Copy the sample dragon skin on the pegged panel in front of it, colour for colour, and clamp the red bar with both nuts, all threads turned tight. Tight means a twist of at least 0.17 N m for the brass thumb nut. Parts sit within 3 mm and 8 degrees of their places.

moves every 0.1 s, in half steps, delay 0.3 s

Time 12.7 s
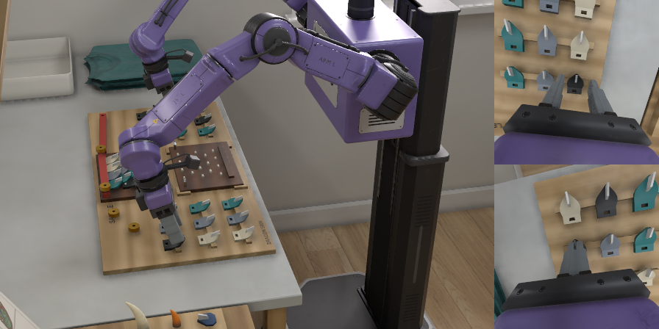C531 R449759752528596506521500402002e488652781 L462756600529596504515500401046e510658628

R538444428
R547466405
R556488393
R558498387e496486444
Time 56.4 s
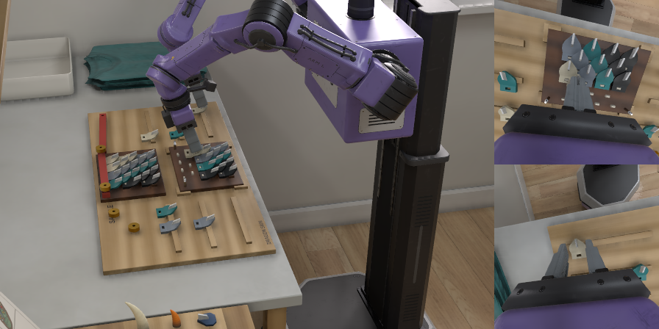C531 R467756756528596506520500402025e499643786 L467755688528596506521500402002e509657644

L500512500
R502504499 L500510500
hold
R500500500500500500497
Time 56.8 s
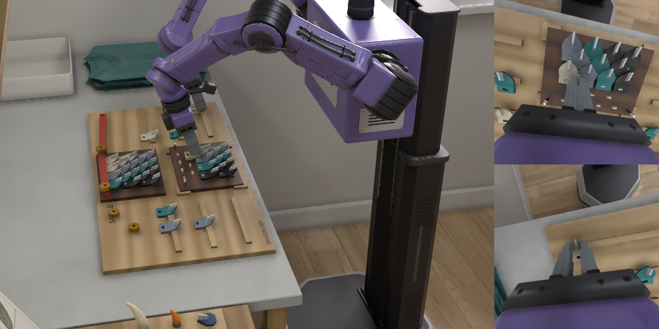C531 R467760756529596505519500402018e497645786 L467757688528596506521500402002e509658645

R500500500
R500500500500500500484 L499502498500502500515
R500500500 L499502498500502500514
hold
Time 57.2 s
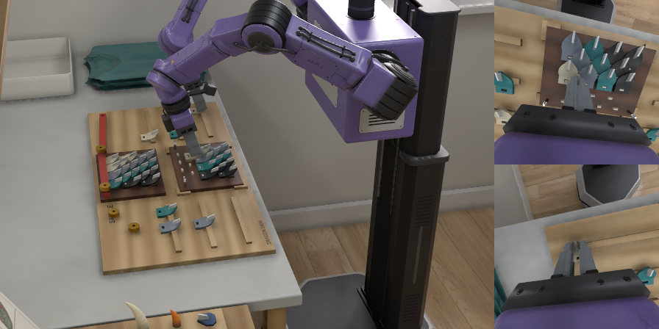C531 R467760756528596505519500402004e497645786 L467757688529596506521500402004e509658645

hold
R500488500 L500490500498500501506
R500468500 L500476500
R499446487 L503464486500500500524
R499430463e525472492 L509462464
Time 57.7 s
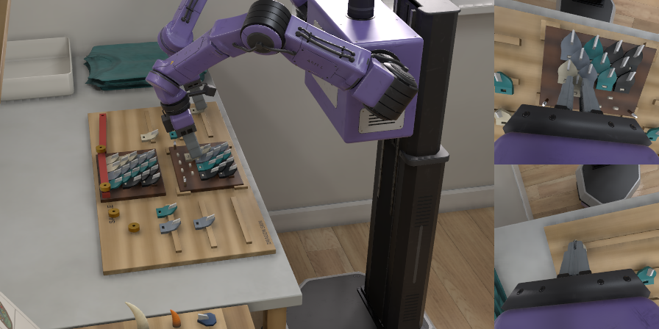C531 R467760756528596505519500402002e497644786 L467758688529596506520500402016e509658645

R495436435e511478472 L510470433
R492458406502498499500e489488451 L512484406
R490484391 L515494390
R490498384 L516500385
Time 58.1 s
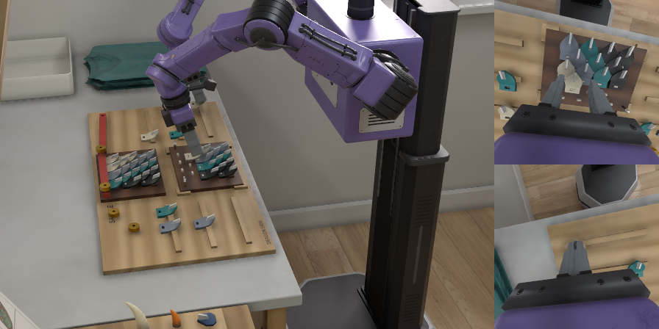C531 R467749751528596505519500402004e501640784 L468751683528596506520500402046e511653641

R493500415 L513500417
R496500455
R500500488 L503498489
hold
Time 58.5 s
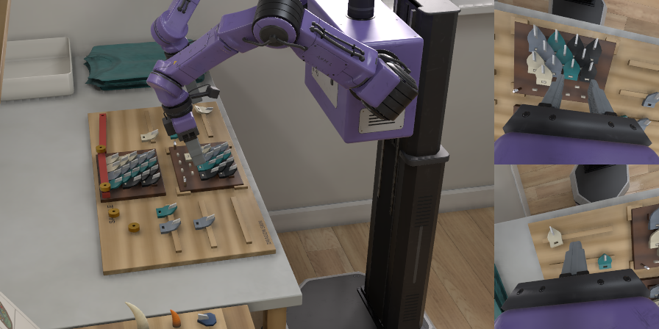C531 R465747734529596507520501402000e496640772 L470751666528596506520500402046e515649629

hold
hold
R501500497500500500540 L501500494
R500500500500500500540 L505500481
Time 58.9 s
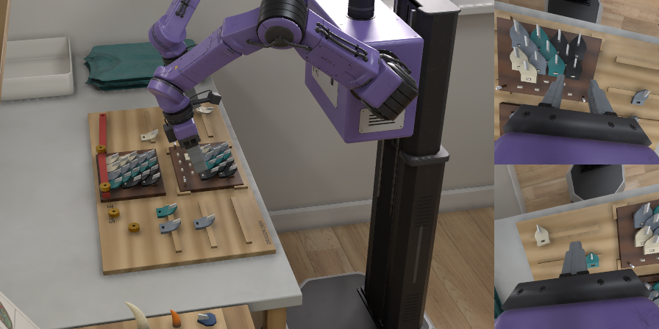C531 R465747731529596506520500402000e496640771 L471750663529596506520500402046e516648629

R501500502500500500540 L506502464
R500500500500500500515 L508502448
L508502441
L508502441
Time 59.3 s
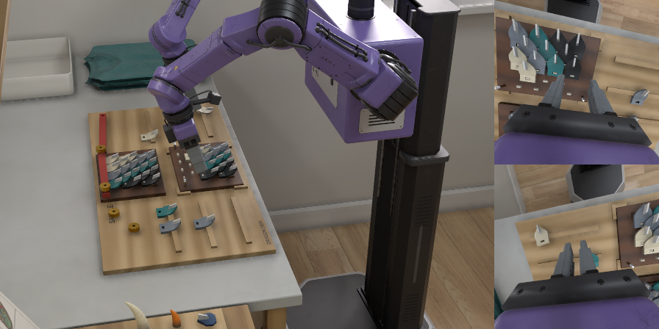C531 R465747731529596506520500402040e496640771 L471751660529596506520500402046e516648627

R502500503501500502500 L509502443
R504504518498498508500 L509502443
R509508534499494517500 L508502441
R513510544497492525500 L509502443
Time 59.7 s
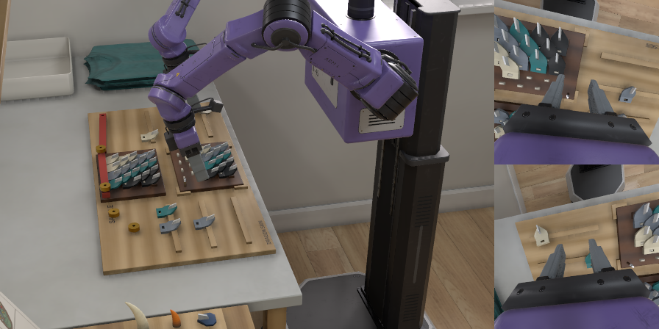C531 R465747730529596506520500402046e496640771 L473751651528596506520500402046e519647621

R513510548497490530500 L509502443
R513510548496490535500 L508502441e516502465
R511510549497490537500 L508502441
R512510547497488537500 L508502441
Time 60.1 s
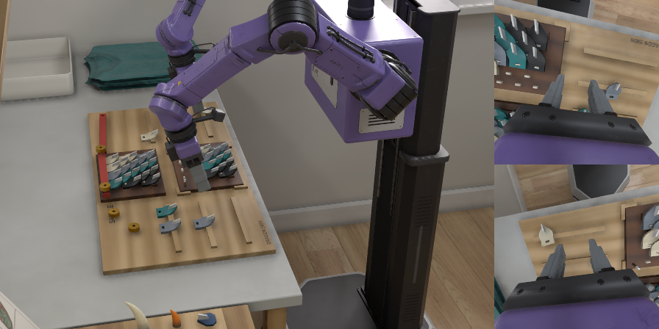C531 R466748736518598506523502403046e502636776 L474751641529596506520500402046e521646616

R512510547497488537500 L509504443
R512510547496488535500 L509506443
R510510543497490533500e546468465 L508510444500498500500
R506508529497492523500 L507516451
